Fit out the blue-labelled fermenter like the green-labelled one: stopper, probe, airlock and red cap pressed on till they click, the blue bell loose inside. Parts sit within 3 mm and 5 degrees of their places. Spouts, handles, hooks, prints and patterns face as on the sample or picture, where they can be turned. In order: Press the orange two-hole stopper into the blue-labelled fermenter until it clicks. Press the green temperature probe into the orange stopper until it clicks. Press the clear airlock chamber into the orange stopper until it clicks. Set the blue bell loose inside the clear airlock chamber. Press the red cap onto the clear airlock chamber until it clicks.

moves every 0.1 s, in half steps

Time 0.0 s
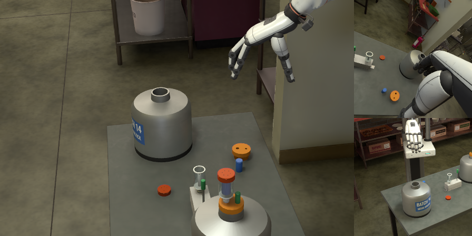C532 R553708631499600500403499523136t521485675i530648677m506649678r482650673l460647646e681628589

hold
hold
Ri501500500m501500500r500485502l500497502
Ri503500500m502500500r501441491l502469509
Ri503500500m503500500r502417458l509424494
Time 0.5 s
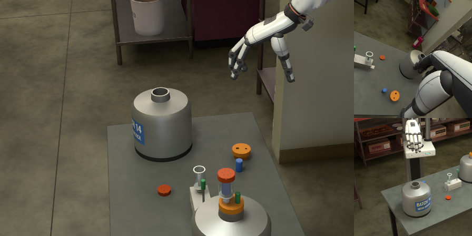C532 R553708631499600500403499523136t521485675i532648677m507649678r483605669l462625654e681628589

Rr503432425l510415454
Rr502470436l506448436
Rl501487452
Rr501500492l500501482
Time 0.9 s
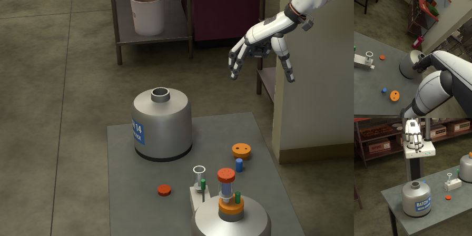C532 R553707631499600500403499523136t521484675i533648677m509649678r485557596l469554590e681628589

Rr501500497l501500497
Rl501500497 B504500500
Rl501500497 B514500500
R498500501 B528500500
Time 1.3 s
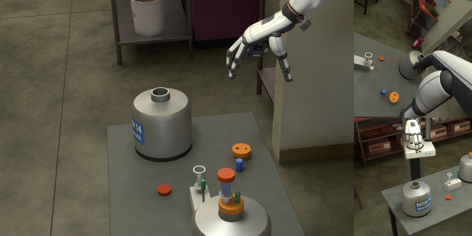C532 R550707631499600501403499523136t521484675i533648677m509649678r486557594l470554587e679628590

Rl501501498 B541500501
B551500501
Rl500501499 B557500501
B560500501
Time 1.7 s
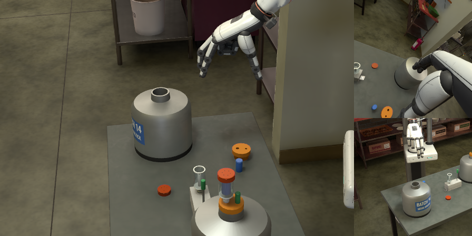C532 R527707636499600500403499522136t521484675i533648677m509649678r486557594l470555585e658628595

B559500501
B554500500
B548500500
B538500500
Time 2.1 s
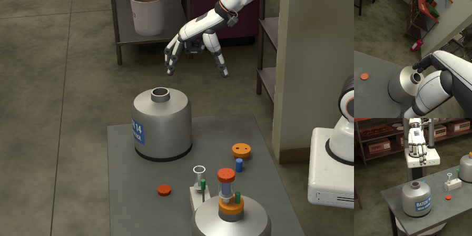C532 R504708641500600500402500522136t521484675i533648677m509649678r486557594l470555585e634628600

B525500500
Ri501500500 B511500500
hold
R504498500
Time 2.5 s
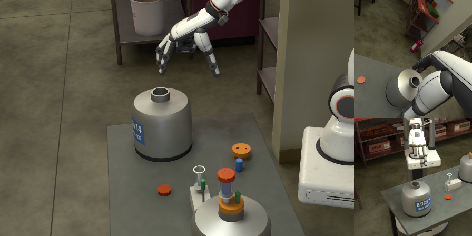C532 R500707642499600500402499522136t521484675i534648677m509649678r486557594l470555585e628628601

hold
hold
hold
hold
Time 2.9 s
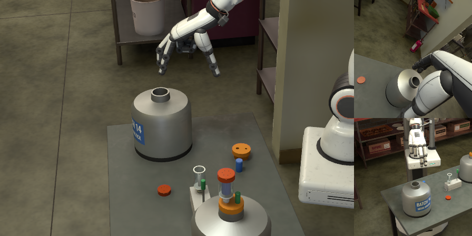C532 R500708642499600500402499522136t521484675i534648677m509649678r486557594l470555585e628628602

R497502508497506499500t500502500i500495501m500498500
R492506518496512495500t500507501i500490501m500493500
R486512528492518490500t500512501i500486500m500488500
R482516536489524489500t500515501i500489500m500488500
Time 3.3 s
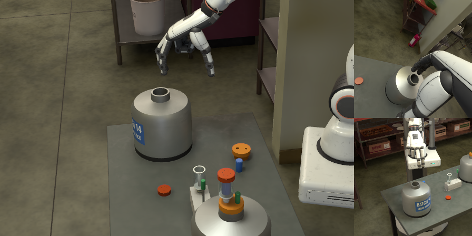C532 R497709647504600495406505532121t521495676i534634678m509639678r486557594l470555585e623627604

R478518542489528489500t500513500i500489500m500488500
R477518544486532488500t500512500i500487500m500488500
R477520544486532488500t500513500i500488500m500488500
R479520543488530488500t500513500i500489500m500488500
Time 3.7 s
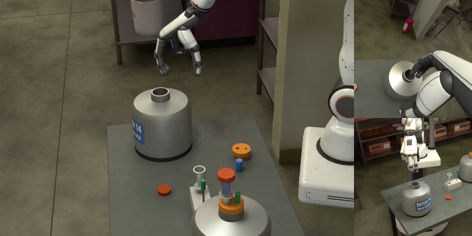C532 R493714656511598482417519552089t522512677i534619678m509624678r486557594l470555585e609627609

R479518543488530488500t500510500i500495500m500489500
R479518543488530488500t500503500i500496500m500495500
R480520545488530488500t500498500i500499500m501500500
R480520545488532488500t500505500i500495500m500497500r500501499l500500498
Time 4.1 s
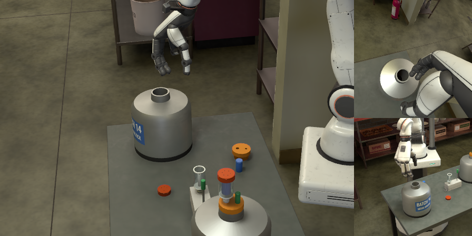C532 R488718665515594469434533568078t522516677i534615678m509617678r486557594l470555585e596629617

R479520543488532488500t500501500i500499500m500497500r499500500l500500499
R479520543488530488500t500506500i500497500m500497500r500500499
R481520543488530488500t500499500i500502500r500500501
R481520543488530488500
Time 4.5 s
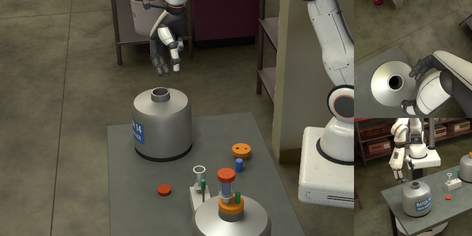C532 R483723674515589456456546577072t522520677i534613678m509614678r486557594l470555584e582635626

R482520544488530488500
R482520544486530488500
R482520544486530488500
R484520544488530488500
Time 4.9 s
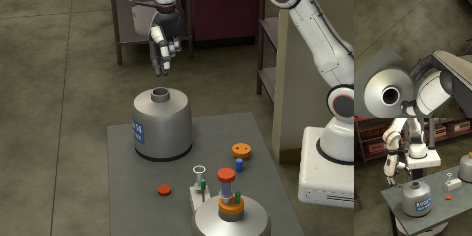C532 R478727683511582444480557579074t521519677i534614678m509614678r486557594l470555584e570644636

R482520540488530488500
R483520542486530488500
R484520539486528488500
R486516534489524489500
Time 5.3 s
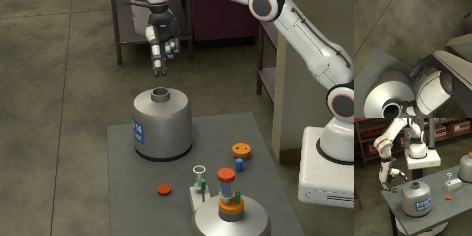C532 R474731692505575434503566575074t521519677i534614678m509614678r486557594l470555584e559658647

R489512526492518492500
R494508516494512496500
R498504505497506497500
hold
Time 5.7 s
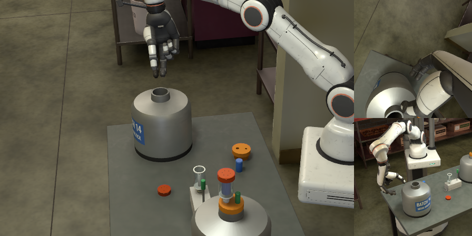C532 R472733695502573431512568572074t521519677i534614678m509614678r486557594l470555584e555668652

R502496499
R502498499
hold
hold
hold
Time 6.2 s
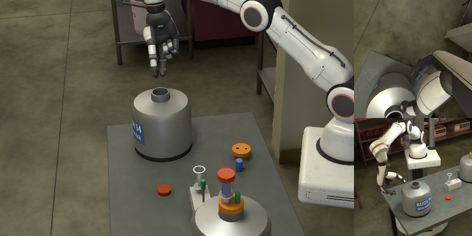C532 R472733695503573431512568572074t521519677i534614678m509614678r486557594l470555584e554668653

R503496497
R505496496
hold
hold
hold
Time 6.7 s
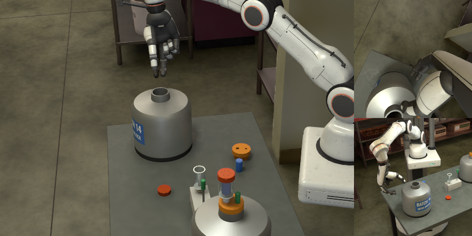C532 R472733695503573431512568572074t521519677i534614678m509614678r486557594l470555584e555667652

R511500500502494504500
R523504499500488506500
R536506498502480510500
R545510499505472511500
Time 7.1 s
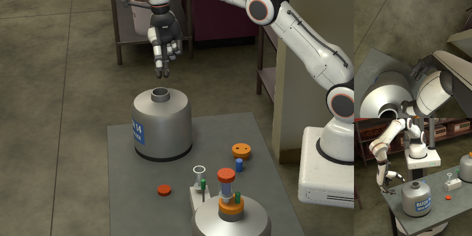C532 R477734695506573432502568573074t521519677i534614678m509614678r486557594l470555584e559661651

R553510497507470512500
R555514497508468514500
R558514498506466515500
R558514498506466515500
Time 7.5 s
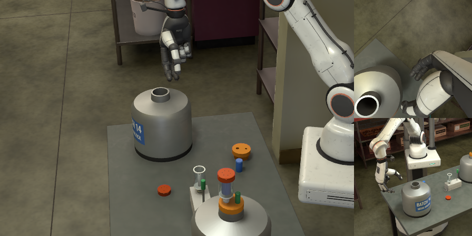C532 R489738695515577438476564573074t521519677i534614678m509614678r486557594l470555584e570649646

R556512499506468515500
R555512497506468515500
R556514494507468512500
R558514493507466512500
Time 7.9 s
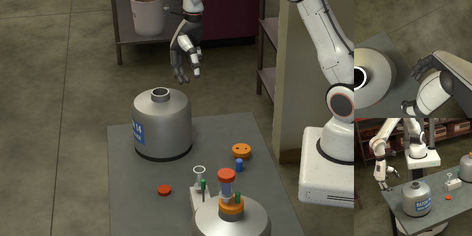C532 R501742695521582446451556567074t521519677i534614678m509614678r486557594l470555584e579641641

R556514490506466515500
R557516485506466515500
R554516480505468513500
R551516477504468514500
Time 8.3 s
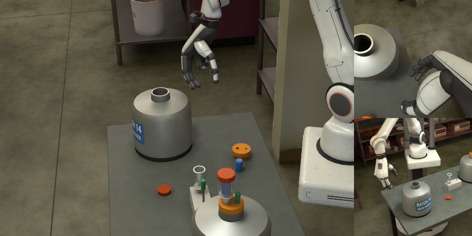C532 R514746693525587457430547553074t521519677i534614678m509614678r486557594l470555584e588636636

R550516470504466514500
R548518465505466513500
R542518461505466513500
R538518456504466514500
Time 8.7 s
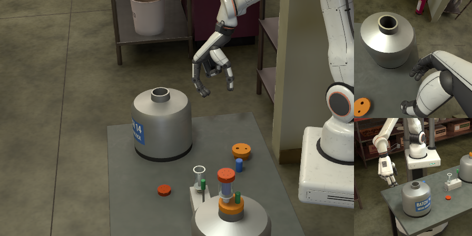C532 R524750686526591467413537534074t521519677i534614678m509614678r486557594l470555584e595632630

R536518450504466514500
R533516449505468513500
R528516447504468514500
R525516444504466514500
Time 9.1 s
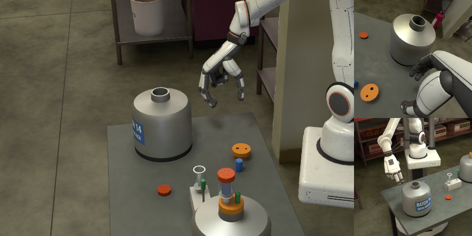C532 R531755676523595478404526511074t521519677i534614678m509614678r486557594l470555584e601629624

R522516443504466514500
R519516442504466514500
R517516443504466514500
R518516445504466514500
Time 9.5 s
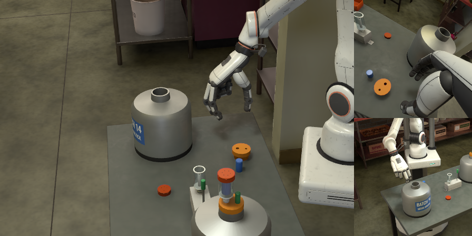C532 R535759664517598488402516486074t521519677i534614678m509614678r486557594l470555584e606628618

R518516445504466514500
R518518445504466514500
R518520445504466514500
R518522445503468512500
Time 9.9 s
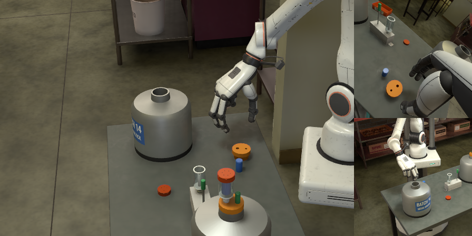C532 R538763652509600496408507461074t521519677i534614678m509614678r486557594l470555584e609627614

R517526452503468512500
R513528464503470512500
R508526482501478508500
R504522494500486506500
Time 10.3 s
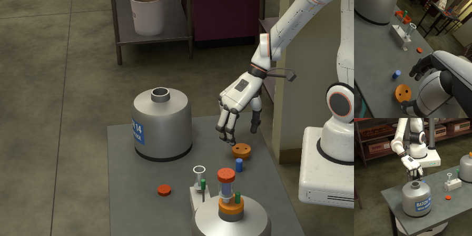C532 R540769644501600500418501442074t521519677i534614678m509614678r486557594l470555584e607627615

R502514499
R500504500
hold
hold
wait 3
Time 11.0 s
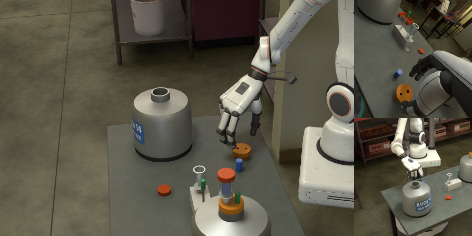C532 R540771644500600500420500440074t521519677i534614678m509614678r486557594l470555584e606627617

R499500503
hold
hold
hold
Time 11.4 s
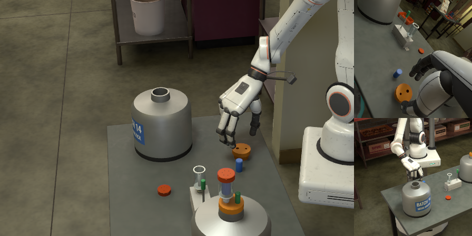C532 R540771644500600500420500440074t521519677i534614678m509614678r486557594l470555584e606628618

R501514502t500501500i500499500m500499500
R502528504499498503500t500505500i500497500m500497500r500500498l501500499
R502538504t500502500i500498500m500498500r499500500l501500501
R501542502500500500500t500502500l501500500
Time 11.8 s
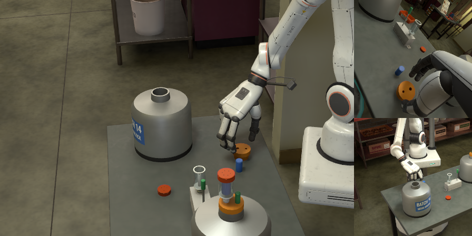C532 R540778645499600499420499440069t522522677i534612678m509612678r486557594l470555584e602629623

R500538500t500506500i500497500m500497500r500501497l500501498
R500526500t500504500i500495500m500495500r501500500l500500501
R502512499t500504500i500495500m500495500r500500501l500500501
Rt500504500i500495500m500495500
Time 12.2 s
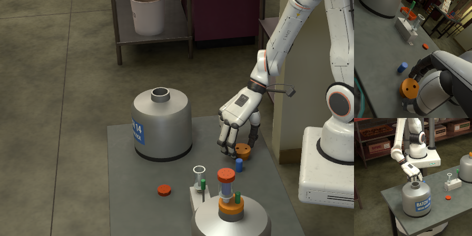C532 R540783645500600499420499440059t522526677i534607678m509606678r486557594l470556585e597631628

R502500499i500495500m500495500
Rt500504500i500495500m500495500
Rt500501500i500499500m500499500
Rt500505499i500499499m500499499r500500498l501500498
Rt500507499m500498499r500500496l501500496
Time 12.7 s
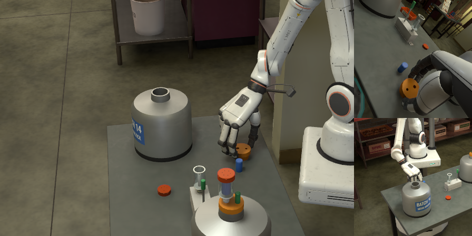C532 R540783645500600500420499440056t522527677i534604678m509604678r486557593l470556584e598631628

Rt500508499i499497500m500496499r500500496
Ri499496500r500500496l501501496
Rt500506499r500500496l501501496
R500496500t500508499i500496499m500495499r500501496
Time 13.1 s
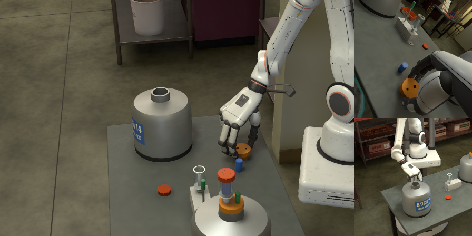C532 R540783645499600500420499440054t522528677i534604678m509604678r486557588l470557579e598631628

R500480500t501512498i500494499m500493498r500501496l500501497
R500460500500504500500t501513498r500501496l500501497
R500436500500514500500i499494499r500501496l500501497
R500418500500524500500t501513498r500501497l500501497
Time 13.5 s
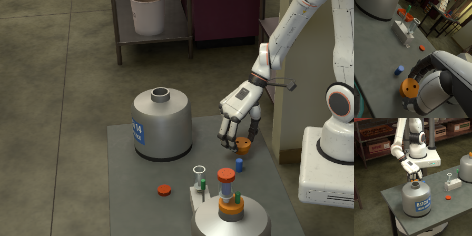C532 R540774645499600500417499444054t522529677i534604678m509604678r486558583l470558575e604628620

R502404499500528500500
R498396501499532498500r499502498l500501498
R489398505499532498500
R473400509499532498500
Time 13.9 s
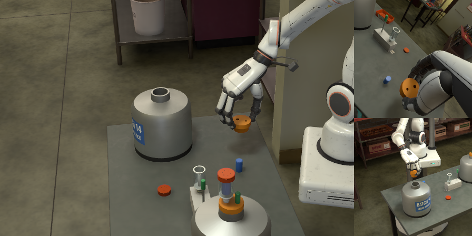C532 R539752646499600500406499465054t522529677i534604678m509604678r486560580l469559572e622627598

R452408516499532498500r500502499
R436422522500532500500
R420434527498532501500
R412446528498532501500
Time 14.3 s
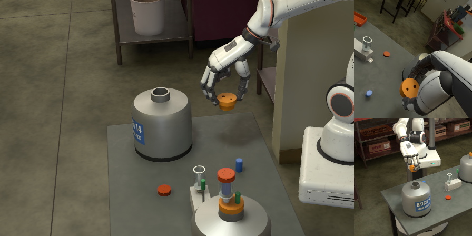C532 R526734650500600500401500489054t522529677i534604678m509604678r486561579l469559572e627628595

R406460530500532500500
R403468532501532502500
R400472531502534504500
R400476531502534504500
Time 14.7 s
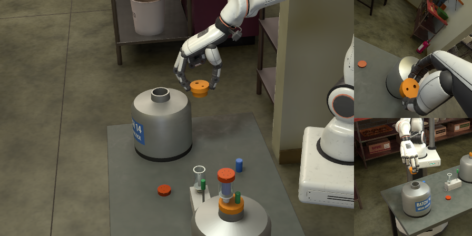C532 R505726656500600499401501514054t522529677i534604678m509604678r486561579l469559572e619627604

R401480533503532503500
R401482533503532503500
R406486530502530504500
R418494526501528502500
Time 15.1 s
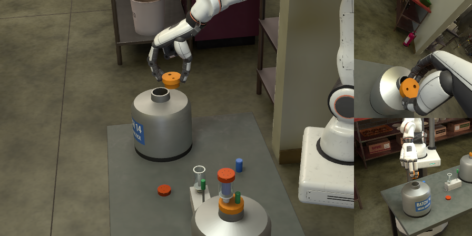C532 R483722663500600499407500537054t522529677i534604678m509604678r486561579l469559572e604627612

R447512518503522501500
R478524509503514503500
R497518503
R504508500501502502500
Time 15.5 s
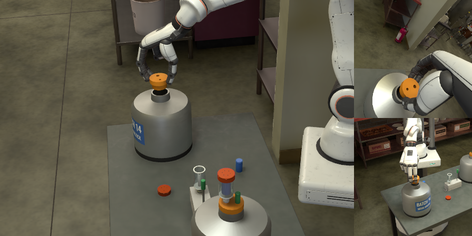C532 R475725665499600499412499548054t522529677i534604678m509604678r486561579l469559572e597629615

hold
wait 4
R503498501
hold
hold
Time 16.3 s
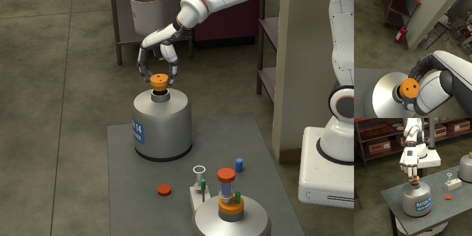C532 R476726666499600500412499548054t522529677i534604678m509604678r486561579l469559572e597628615

hold
R503506497501500502500
R503514497
R503516497
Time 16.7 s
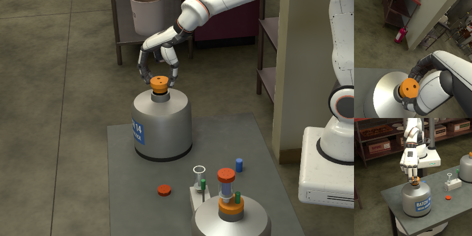C532 R476728665498600500412499548054t522529677i534604678m509604678r486561579l469559572e597629615

R502510499
R502508499
R502508499
R502512499
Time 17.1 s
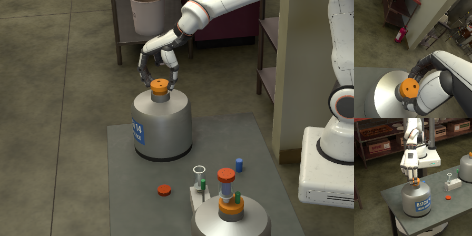C532 R476730665498600500412499548054t522529677i534604678m509604678r486561579l469559572e596629615

R502514499
R503516501
R503514501
R502508499
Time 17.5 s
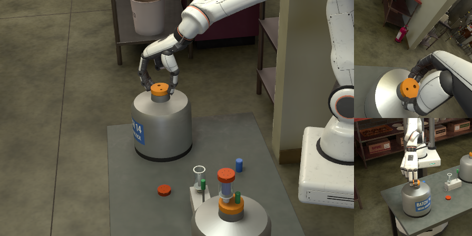C532 R476734665498600500412499548054t522529677i534604678m509603678r486561579l469559572e595629616

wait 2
R503502501t501516497i499492499m499492498
R503506501t502525495i499488498m499488497l501500501
R502512499t502527494i499487498m499487497
R502520499500498500500m500488497
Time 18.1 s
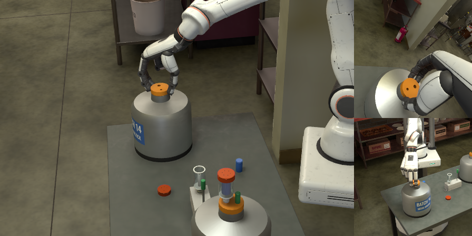C532 R475734665498600500412498548052t522529677i534602678m508602678r486561580l469559572e595629616

R503528501
R504536500t501527494m500488497
hold
R502534499
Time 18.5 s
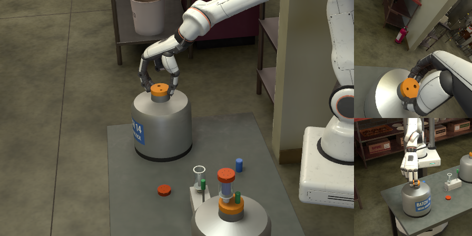C532 R475735665497600500412497547052t522529676i534602678m509602677r486561580l469559573e594629616

hold
R504534500
R504532500
R504524500
R504516500t501521496i499491498m500491498
R503508501t500507499i500497499m500497499
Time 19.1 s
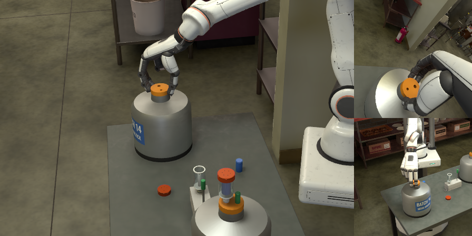C532 R475735665498600500412498547052t522529676i534602678m508602677r486561580l469559573e595629616

R503502501t500499500i500501500m500500499
R503500501t500499500m500501500
Rt500498500i500501500m500501500
Rt500498500i500502500m500502500
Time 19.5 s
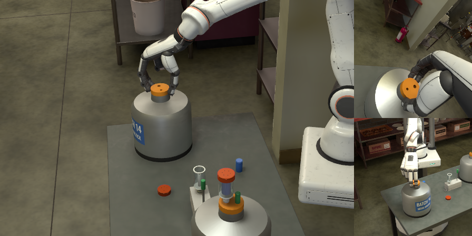C532 R475734665498600500412498547057t523526676i534604678m509604677r486561580l469559573e595629616

R504498498t499496500i500506500m500505500r500499502l500499502
R502482499t499496500i499506500m500506500r500500505l500500504
R501464497t499504500i499497500m500498501r500496514l501496512
R505458487500504500500t499511500i499488500m500490501
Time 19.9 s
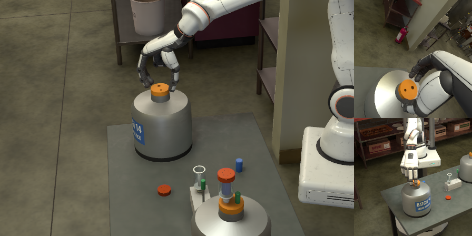C532 R476730665498600500412498547060t521526676i534606678m509607678r486558590l470556581e596629615

R511462469500506500500t500513500m500489500
R520476440500508500500t500511500i500489500m500488500
R529490414500510500500t500509500i500496500m500495500
R533500402499510498500t500502500i500495500m500495500
